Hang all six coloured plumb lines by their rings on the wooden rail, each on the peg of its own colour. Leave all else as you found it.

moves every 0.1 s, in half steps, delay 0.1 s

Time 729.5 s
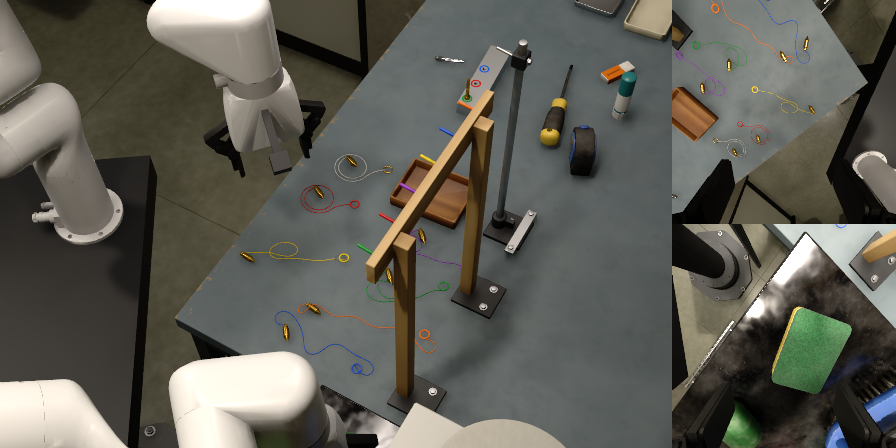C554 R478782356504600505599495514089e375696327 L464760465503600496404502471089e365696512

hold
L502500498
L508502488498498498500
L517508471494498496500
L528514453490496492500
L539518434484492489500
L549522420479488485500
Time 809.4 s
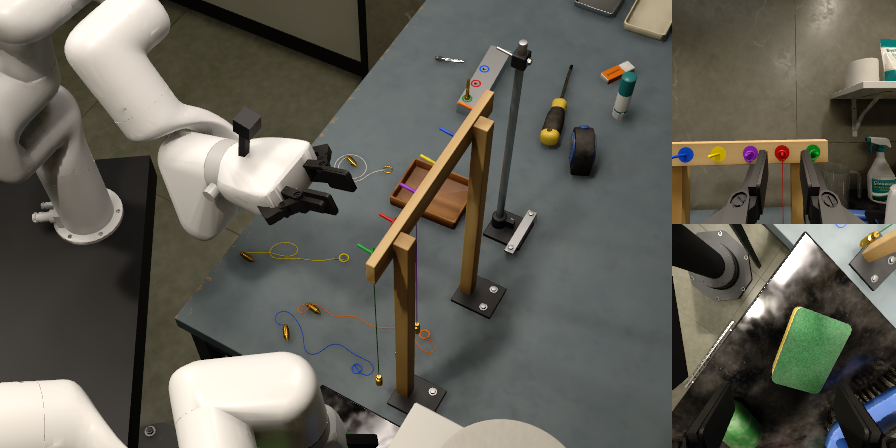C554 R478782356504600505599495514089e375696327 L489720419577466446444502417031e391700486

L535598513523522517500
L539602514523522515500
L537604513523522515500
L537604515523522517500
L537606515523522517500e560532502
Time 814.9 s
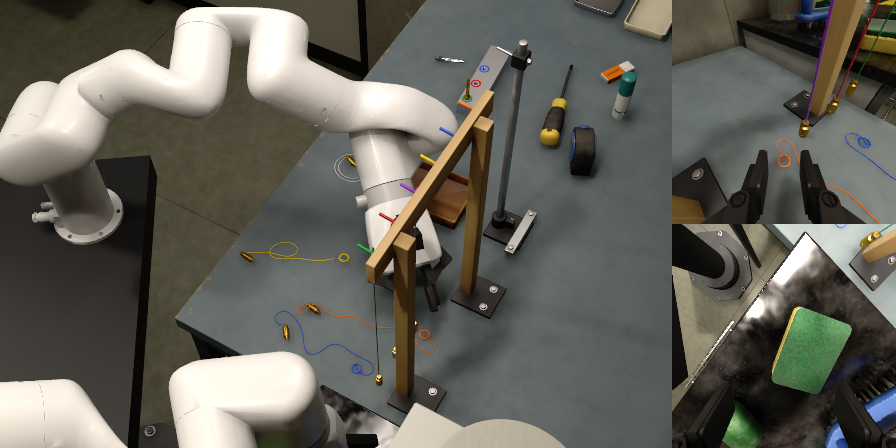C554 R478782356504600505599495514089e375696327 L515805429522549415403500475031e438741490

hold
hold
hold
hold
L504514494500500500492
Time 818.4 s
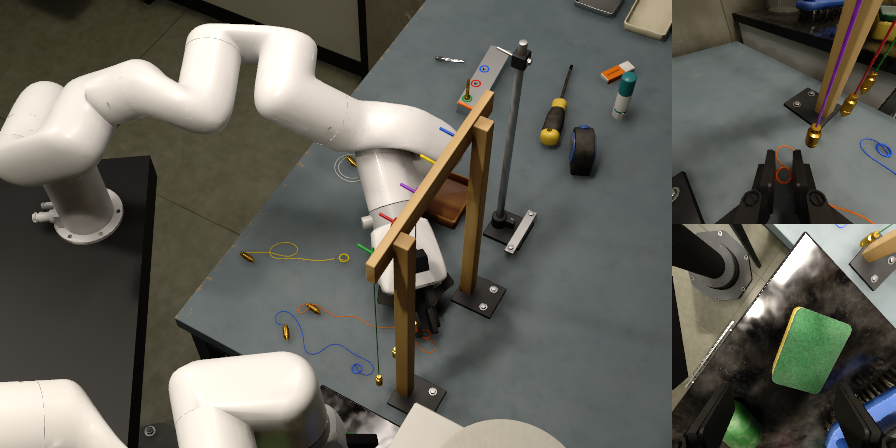C554 R478782356504600505599495514089e375696327 L517811424522548415403500475016e440747488

L502500502
L500492506502500500496
L497482516
L489470530500500500500
L487474535
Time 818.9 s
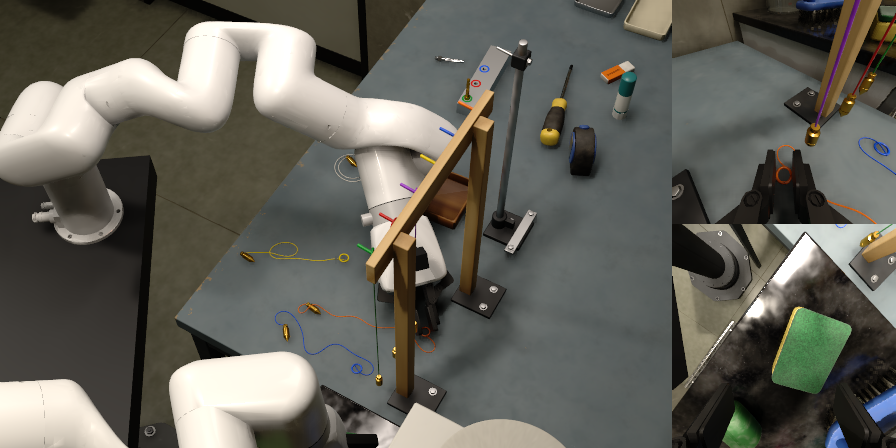C554 R478782356504600505599495514089e375696327 L517810425522549415403500475016e439746489

L491484522
hold
hold
hold
hold
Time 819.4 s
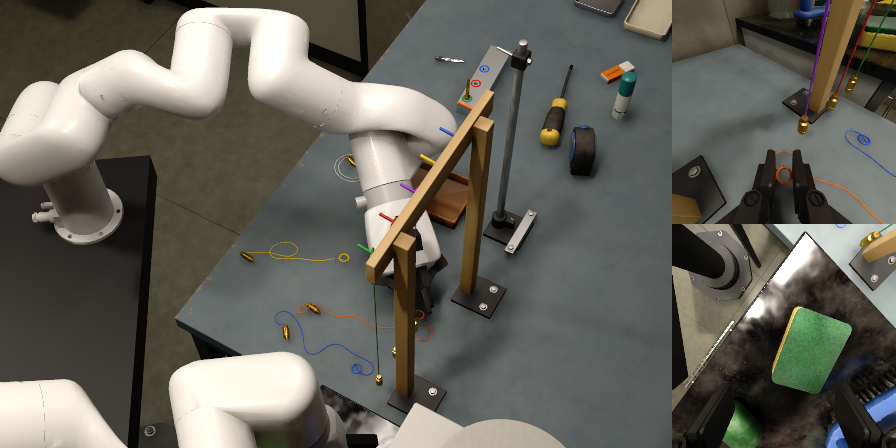C554 R478782356504600505599495514089e375696327 L515807429522549415403500475016e438742490

hold
hold
hold
hold
hold
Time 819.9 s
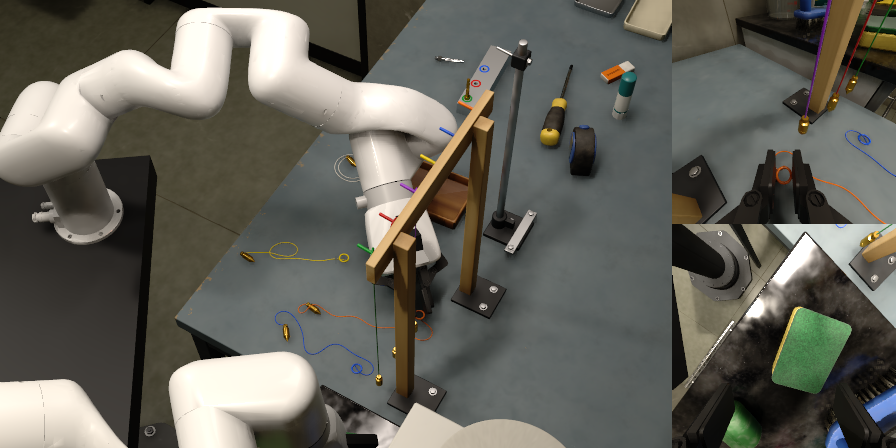C554 R478782356504600505599495514089e375696327 L515807429522549415403500475016e438742490

L492468502500500494500
L480434507499502486500e470438495
L464406509501502478500
L446408512501504476500
L436406513501504474500
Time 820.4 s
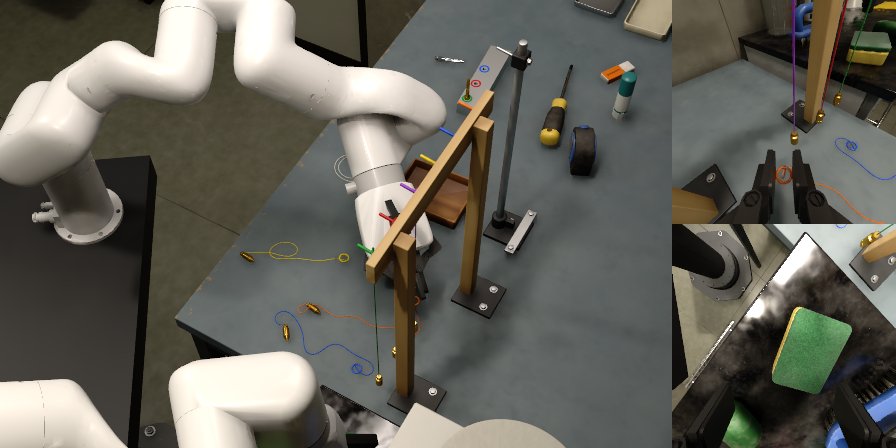C554 R478782356504600505599495514089e375696327 L511796430525547415403508476016e433731490

L438402512501504472500
L438404506501504472500
L440404508499504472500
L442404508499504474500
L442404506501504474500
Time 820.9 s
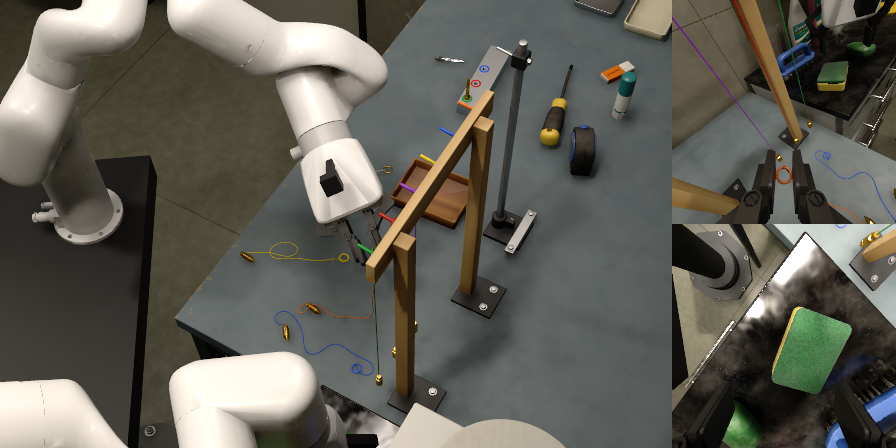C554 R478782356504600505599496514089e375696327 L496771433534540415408532478016e412709493

L444404506501504472500
L444408508501504472500
L442418508501504474500
L442428508501504472500
L448446506501504472500
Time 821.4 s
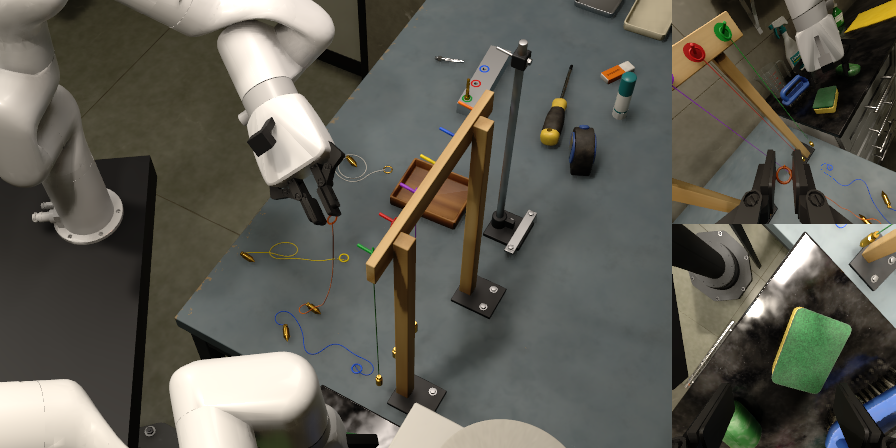C554 R478782356504600505599496514089e375696327 L481748435540531414417553481016e390698498

L458458506499504472500
L474462503499504474500
L486464503499502474500
L498464502501502472500
L504464504501502472500
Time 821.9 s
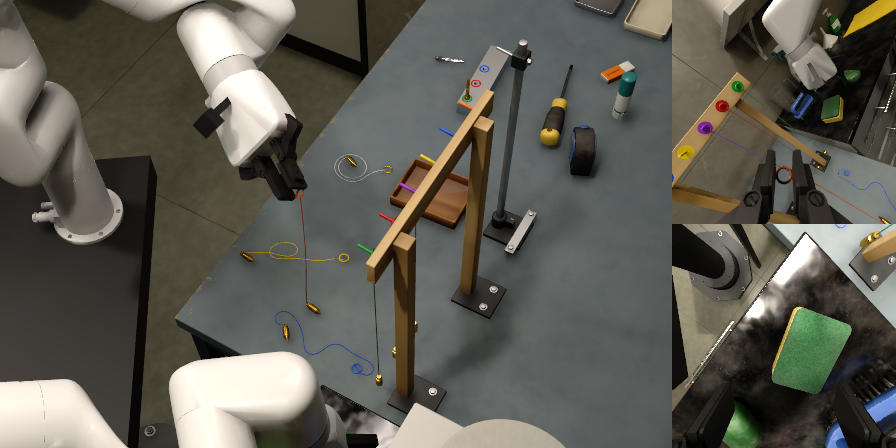C554 R478782356504600505599495514089e375696327 L472737436544522413432571483016e377696501

L520462511501504472500
L537460519499504472500
L557458528499504472500
L569460531499504472500
L577472535499502472500
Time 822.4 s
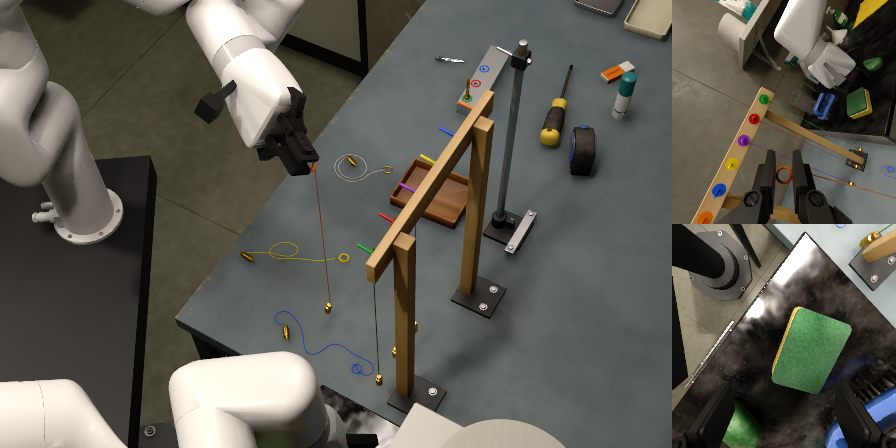C554 R478782356504600505599495514089e375696327 L479727440546511412451586486016e382696501

L582494537499502474500
L582504537499502476500
L584504537499502480500
L584502537
L584502537500500496500
